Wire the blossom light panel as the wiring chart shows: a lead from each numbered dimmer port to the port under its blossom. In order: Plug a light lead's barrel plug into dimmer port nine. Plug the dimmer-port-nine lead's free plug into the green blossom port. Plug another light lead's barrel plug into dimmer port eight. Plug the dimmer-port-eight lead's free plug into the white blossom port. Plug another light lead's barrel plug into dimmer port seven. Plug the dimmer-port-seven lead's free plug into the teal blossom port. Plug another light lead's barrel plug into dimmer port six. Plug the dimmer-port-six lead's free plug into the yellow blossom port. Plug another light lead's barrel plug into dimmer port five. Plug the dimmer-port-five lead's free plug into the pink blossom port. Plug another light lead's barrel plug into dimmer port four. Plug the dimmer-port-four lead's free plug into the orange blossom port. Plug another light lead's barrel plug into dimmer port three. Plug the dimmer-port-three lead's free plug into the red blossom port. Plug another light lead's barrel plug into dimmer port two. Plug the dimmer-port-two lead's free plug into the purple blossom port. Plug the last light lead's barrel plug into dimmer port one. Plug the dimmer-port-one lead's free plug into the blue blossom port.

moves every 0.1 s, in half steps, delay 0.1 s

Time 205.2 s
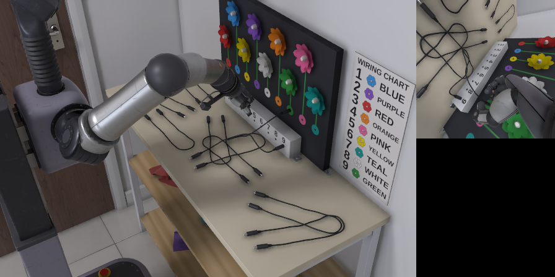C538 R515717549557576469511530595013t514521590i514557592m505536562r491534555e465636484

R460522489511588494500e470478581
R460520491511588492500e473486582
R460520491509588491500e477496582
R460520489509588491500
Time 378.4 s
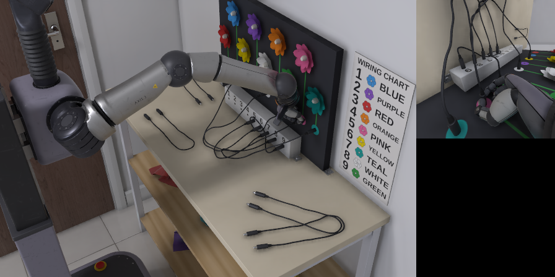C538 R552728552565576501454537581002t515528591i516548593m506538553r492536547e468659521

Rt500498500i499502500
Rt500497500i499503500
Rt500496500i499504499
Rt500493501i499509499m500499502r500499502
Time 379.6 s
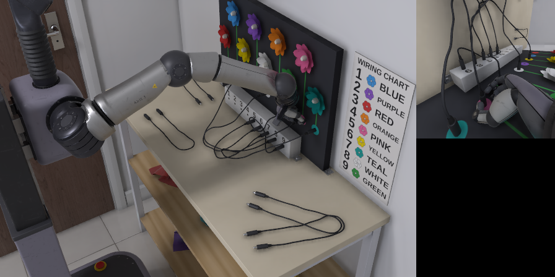C538 R552728552565576501454537581013t515521591i515557592m506536562r492534555e468659521

R490484503m500500501
R482476500
R467470496
R450468487e467434492
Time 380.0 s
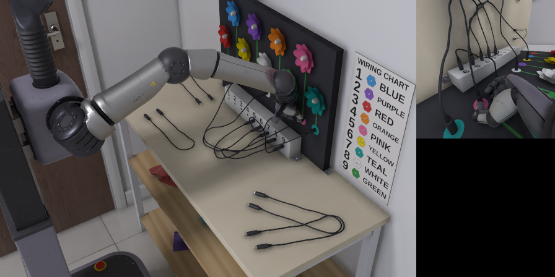C538 R550724552565576501454537581013t515521591i515557592m506536562r492534555e466655521

R432468473e457418483
R418470459e448410475
R406470446e439408468
R397470439e434412460
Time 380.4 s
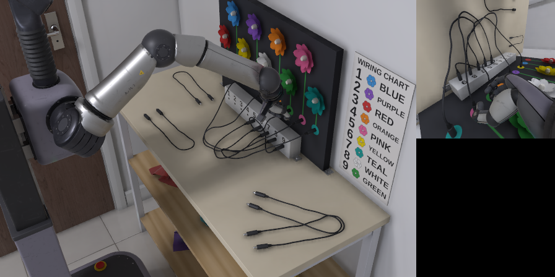C538 R537719546565576501454538581013t515521591i515557592m506536563r492534555e458640517

R399470437e434420456
R405472440e436432456
R420478448e444448461
R434482456e451460468
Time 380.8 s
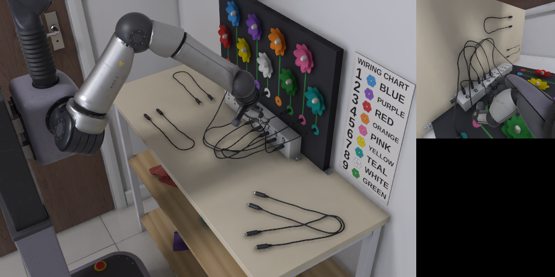C538 R521715535565576502454537581013t515521591i515557592m506536563r492534555e446627509

R449486466e463470477
R460488475e470478484
R474492485e481486490
Re489494495
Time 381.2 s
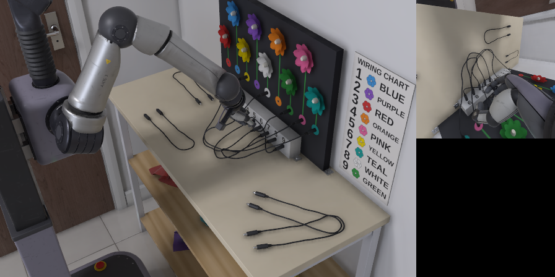C538 R513713530565576501454537581013t515521591i515557592m506536563r492534555e441622506

R494498499
hold
R498498500
hold
B501504500
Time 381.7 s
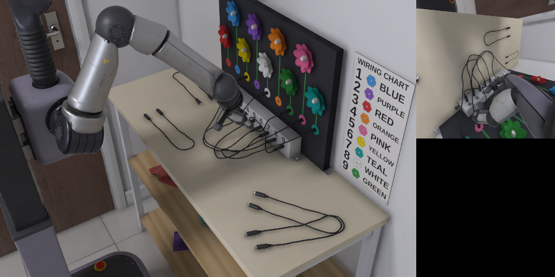C538 R512713530565576501454537581013t515521591i515557592m506536563r492534555e440622505

B502515500
B504530499
B506544499
B507553499
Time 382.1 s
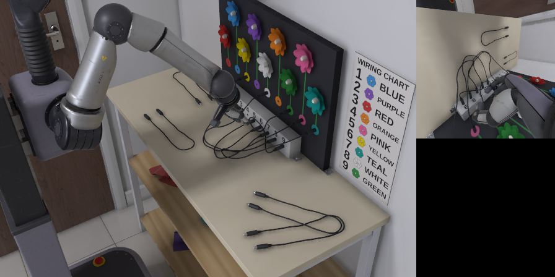C538 R508713539565576501454537581013t515521591i515557592m506536563r492534555e435622516

B508557500
B508555500
B507547499
B504534499
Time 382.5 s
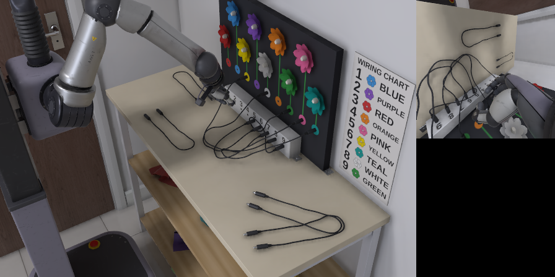C538 R499712562565576501455538581013t515521591i515557592m506536563r492534555e427622537

B502519500
hold
hold
hold
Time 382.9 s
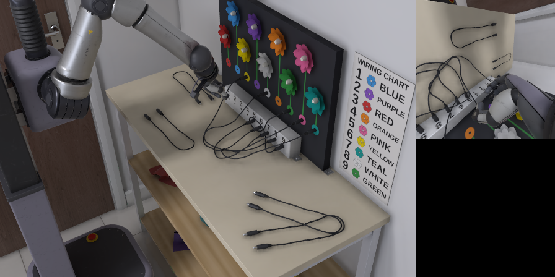C538 R498713565565576501455537581013t515521591i515557592m506536563r492534555e425622542

hold
hold
hold
hold
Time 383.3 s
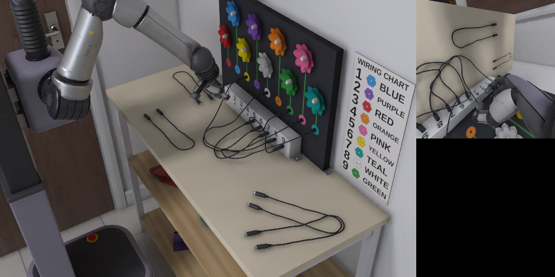C538 R498713565565576501454537581013t515521591i515557592m506536563r492534555e425622541

hold
R491502507502494500500
R484504514502488502500
R473508522504478501500
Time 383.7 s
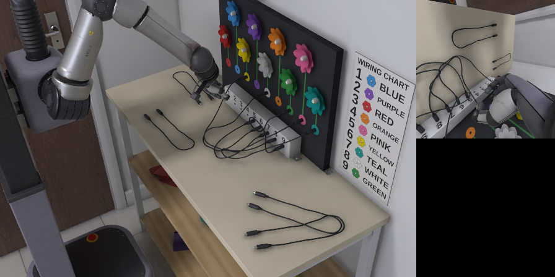C538 R497713566564576504452537580013t515521591i515557592m506536563r492534555e425622541

R464512529506470503500
R451518541511460505500
R442524548511452507500
R433528557512444511500
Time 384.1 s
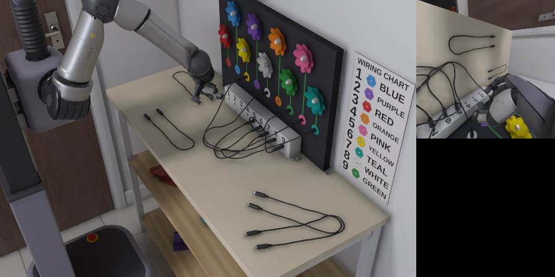C538 R489716573560577521435532569013t515521591i515557592m506536563r492534555e428623537

R426530562512438513500e535520487
R422530565512434513500e540524497
R422532565512434515500
R422532565510434515500
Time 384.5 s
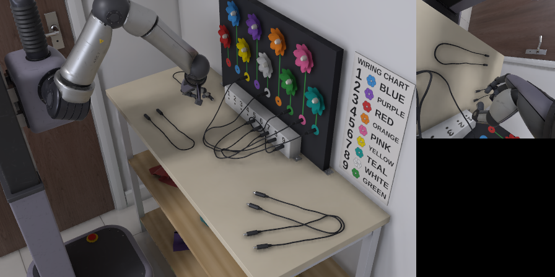C538 R476722585541579546412522541013t515521591i515557592m506536563r492534555e434626537

R422532567508434517500
R422532567506434517500
R422532567506434517500
R422532567504434518500
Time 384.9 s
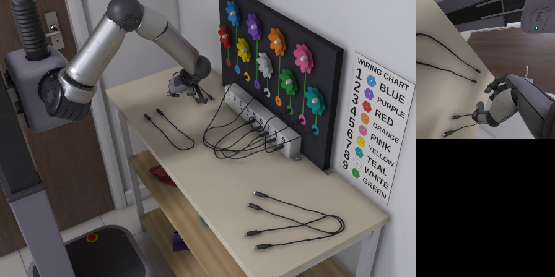C538 R461728596511579560401511504013t515521591i515557592m506536563r492534555e440633545

R424532567502434518500
R424532567500434518500
R426534564498436516500e500562593
R433538557498444514500e494564588
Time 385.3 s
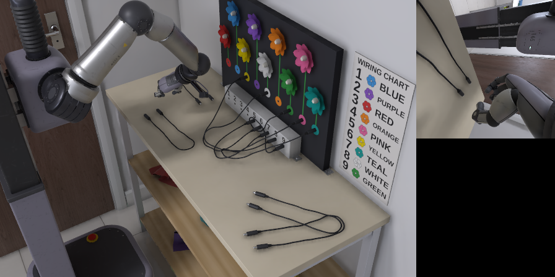C538 R448733608478578558407501464013t515521591i515557592m506536563r492534555e442643559

R444546548498454512500
R462554531497470508500
R478558517499482504500
R489552508
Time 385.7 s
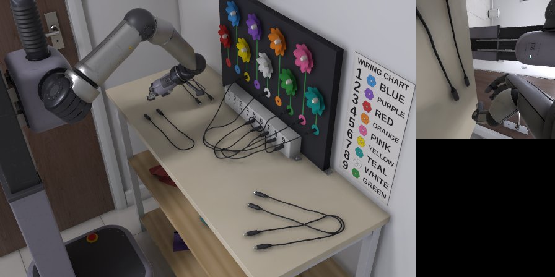C538 R439742614462578550417495445013t515521591i515557592m506536563r492534555e442654570

R494540503
R498524500
hold
hold
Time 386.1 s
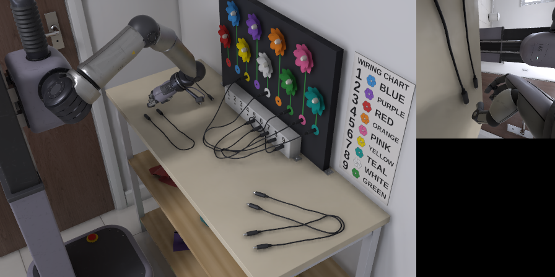C538 R439748614461577550418495444013t515521591i515557592m506536563r492534555e443658572

hold
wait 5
R498514502500502500500
R499530504
R499540504
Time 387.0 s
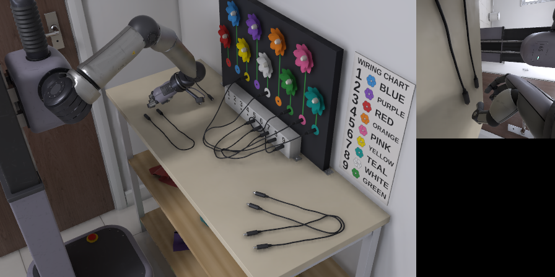C538 R439749615461577550417495444013t515521591i515557592m506536563r492534555e443659572

R499540504
R498534502
R498526500
R498518498
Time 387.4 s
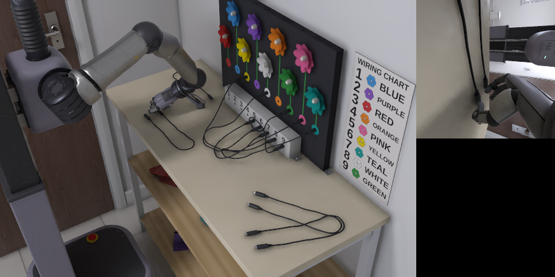C538 R439756615461577550417494444013t515521591i515557592m506536563r492534555e444665574

R498512500
hold
R498504500
Rt501500501
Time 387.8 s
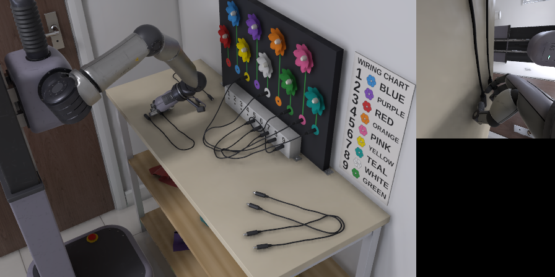C538 R439758615462577550417495444012t513522590i515557592m506536563r492534555e445666574

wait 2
Rt501504501i500495500
hold
Ri500495500
Rt502503500i501495500
Ri501495500
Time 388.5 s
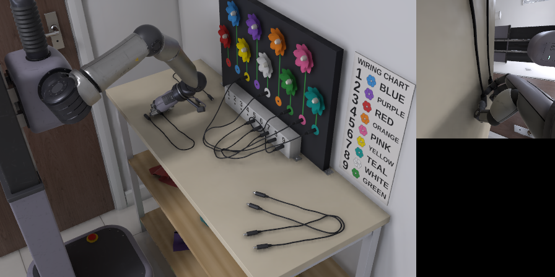C538 R439758615462577550417495444007t513525590i515553592m506536563r492534555e445666574

Ri500495500
Rt501502500i500495500
Rt501498500i500499500
Rt501502499i501497498m500500499r500500499
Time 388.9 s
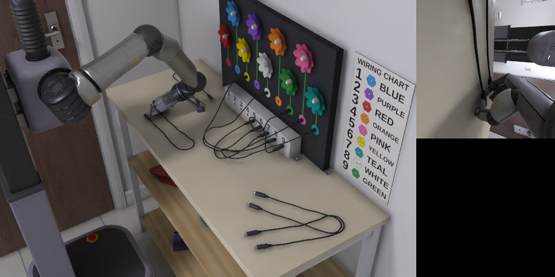C538 R439758615461577550417495444003t514527590i515549592m506536563r492534555e445666574

Rt501507497i501493496m500500497r500500497
Rt502509496i502491495
Rm500500497
Rt502510496i502491495m500500497r500500498
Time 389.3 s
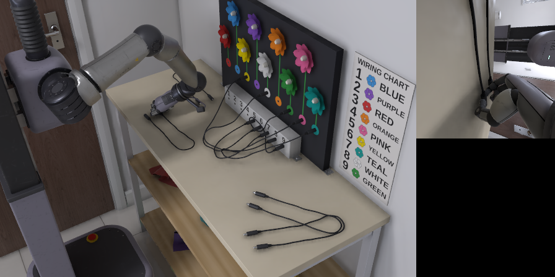C538 R439758615461577550417495444002t514527589i516548591m506536560r492534553e445666574

Rr500500498
Rm500500497r500500498
hold
R500500500i500490495m500500497r500500498
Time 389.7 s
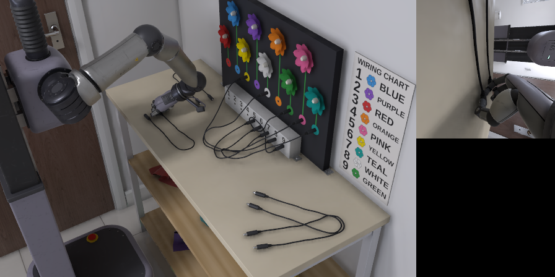C538 R439758615461577550417495445002t515528590i517548591m506536556r492534550e445666574

R500492500
R498476500
R498454500t501508496i502492496m500501499r500501498
R500428498500502500500t501505498i501495498m500501499e491444481
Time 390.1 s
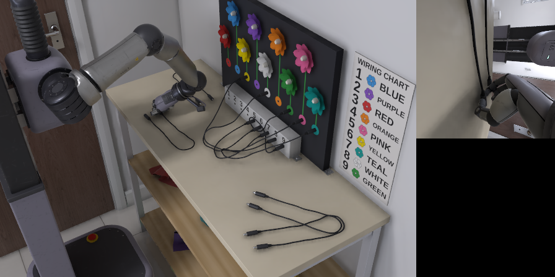C538 R439756615461577550417495445002t515528590i515548591m506536554r492534549e444663573

R502404498500504500500t501504498i501496498e486428474
R507382495502508498500t500504498r500501499e479412464
R513366490501514496500e470402454
R524374481503526494500
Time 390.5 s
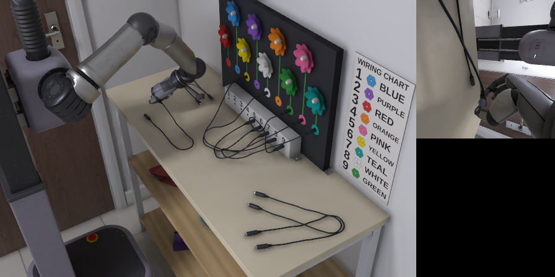C538 R440739615464578552415496447003t515527590i516548591m506537553r492536547e440648568

R538406471505540491500
R553446461504554487500t501506497i501494497
R564476453504564485500t500504498i500496498
R570492450504568483500
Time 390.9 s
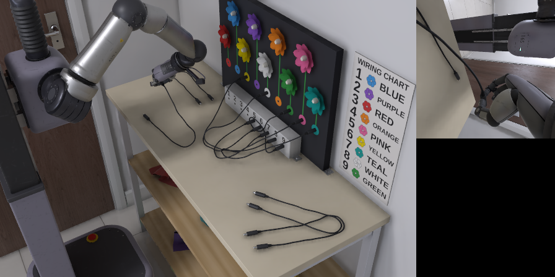C538 R448724610483578560405502470003t514527590i516548591m506537553r492536547e437636556

R572498450502570482500t501505498i501495497
R572500450499572480500t501506497i501494497
R572500450497572480500t501507497i501493496
R572500450495572480500t501509496i501492496e484472454
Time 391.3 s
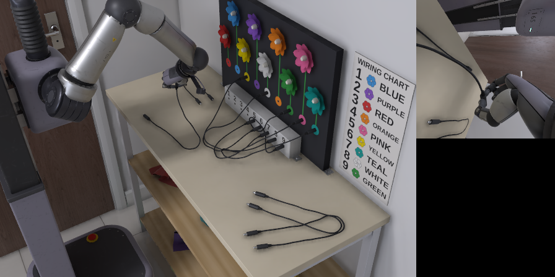C538 R462723601518577561402513513003t514527590i515548591m506537553r492536547e435630546

R572500450493572481500t501510496i502491495
R572500450490572483500
R574500450488572483500t501509496
R573508454488568485500t501510495
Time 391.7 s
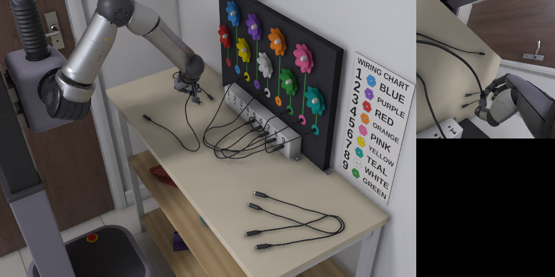C538 R476723592550575543418525552002t514528590i517548592m506537553r492536547e432626541

R569526460488564487500t501508496
R567558471488554489500t502509495e547532486
R562598484491542491500e587564470
R563614500493530495500e600588477
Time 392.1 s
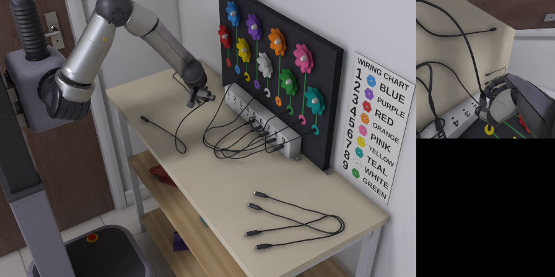C538 R489729584566573516444534576002t515528590i517548592m506537553r492536547e438630539

R568608513496518497500e587592502
R572580529498510498500e561582532
R570554537
R560534538t501511495i501489494
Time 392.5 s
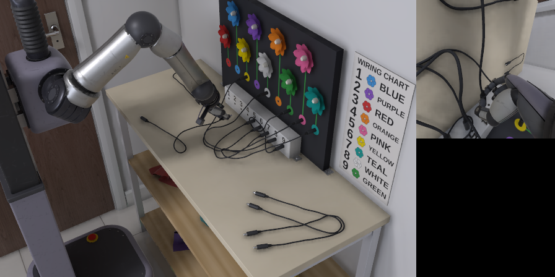C538 R502747586569573506454537581002t515528590i517548592m506537553r492536547e451645543

R544520530
R527510521
R512504511t501508497i502492496
R503500506500500498500t500505498i501494497
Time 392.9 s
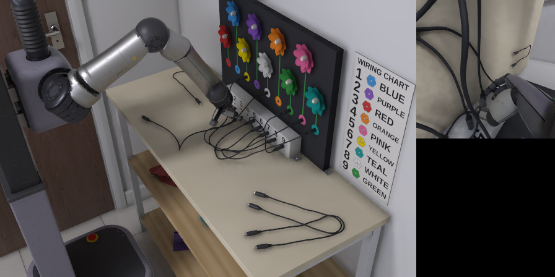C538 R509751590569573506454537581002t515527590i515548592m506537553r492536547e452650550

hold
hold
hold
hold
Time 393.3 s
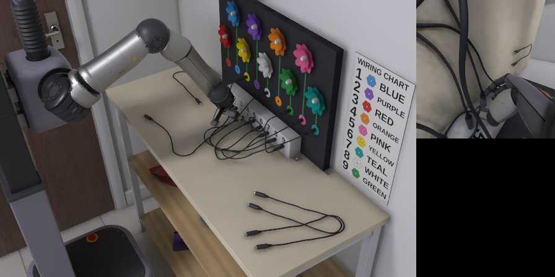C538 R510751591569572506454537581003t514527591i515547592m506537553r492536547e452650550

hold
hold
R498496502498500502500
R501494506
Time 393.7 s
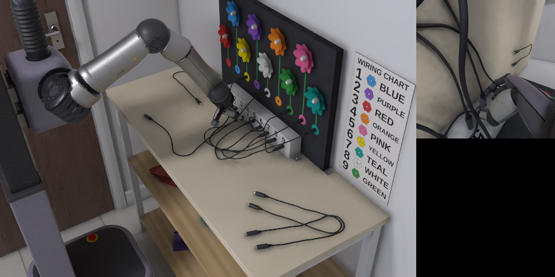C538 R510751591569572506454537581002t514527591i515547592m506537553r492536547e452650550

R503494508498500502500
R503496508
R505498505
R505498505
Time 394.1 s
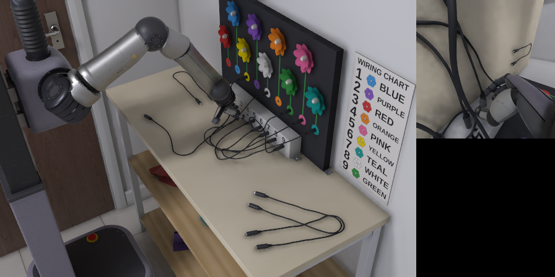C538 R511751592568573505454537580002t514527591i515547592m506537553r492536547e451651553

R505498505
R505498505
R504498503
hold
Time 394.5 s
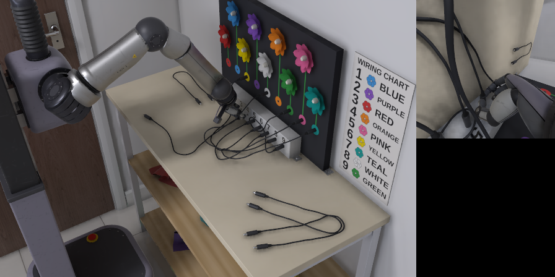C538 R512751593568573505454538580002t514527591i515547592m506537553r492536547e451651554

hold
R500498502
hold
Rt501507497i501493497
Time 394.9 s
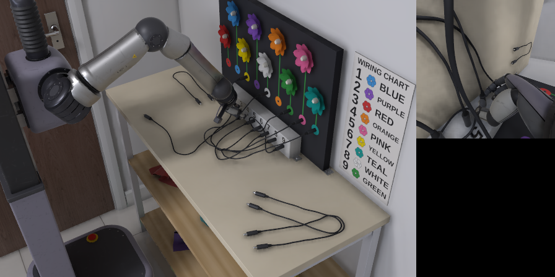C538 R512751593568573505454537580003t514527591i515547592m506537553r492536547e451652554

Rt501508496i502492496
Rt501511495i502490495
Rt502516491i503485490r500500501
R498496502t501514493i501487492
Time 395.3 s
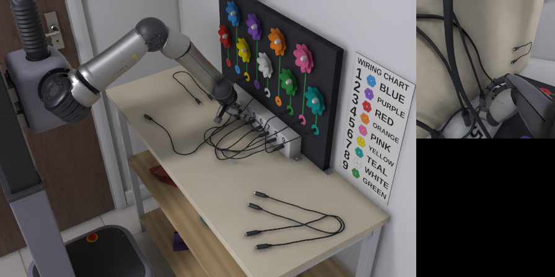C538 R512750593568573505454537580002t515527591i517547592m506537553r492536547e451652554

R500496502t501511495i501490494
R504494503t501513494i501488493
R508494503t502515492i503486491r500500499
R512496500t502517491i503485490
